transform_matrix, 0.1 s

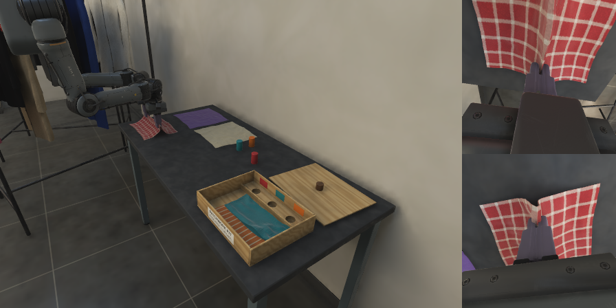R 426 -84 814, 0 0 -100, -100 -3 0, 2. L 422 99 815, 0 0 -100, -100 -2 0, 2. Base. Camera 16 -1452 1402, 47 74 -48, 85 -53 1
right matrix: 0.025 -1.000 0.003 0.426 -1.000 -0.025 -0.003 -0.084 0.003 -0.003 -1.000 0.814; gripper: 0.002
left matrix: 0.020 -1.000 0.003 0.422 -1.000 -0.020 0.002 0.099 -0.002 -0.003 -1.000 0.815; gripper: 0.002
base: 0.000 0.000 0.000

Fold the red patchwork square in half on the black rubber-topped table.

right matrix: 0.025 -1.000 0.001 0.420 -1.000 -0.025 -0.004 -0.083 0.004 -0.001 -1.000 0.834; gripper: 0.005
left matrix: 0.020 -1.000 0.002 0.416 -1.000 -0.020 0.003 0.099 -0.003 -0.002 -1.000 0.835; gripper: 0.005
